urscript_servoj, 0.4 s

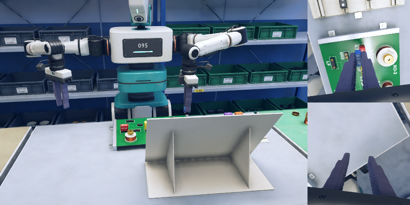R joints 80 88 -69 124 -84 99 80, 330 -390 958, 0 0 -100, -69 -73 0, 40. L joints 108 43 -106 112 -79 83 -23, 415 174 940, 0 1 -100, 100 0 0, 12. Torso joints 340. Base. Camera 1439 -119 1423, -91 12 -40, 14 99 0
servoj([1.3918, 1.5345, -1.2017, 2.1711, -1.4730, 1.7314, 1.4010]) # right
rq_move(175) # right
servoj([1.8885, 0.7457, -1.8429, 1.9538, -1.3725, 1.4452, -0.4047]) # left
rq_move(232) # left
set_torso([0.340])
set_base([0.000, 0.000, 0.0000])

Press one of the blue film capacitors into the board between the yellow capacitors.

servoj([1.3936, 1.5344, -1.2000, 2.1700, -1.4700, 1.7333, 1.4006]) # right
servoj([1.8477, 0.4491, -1.8207, 1.8098, -1.3545, 1.3919, -0.2586]) # left
rq_move(255) # left
set_base([0.000, 0.000, 0.0001])
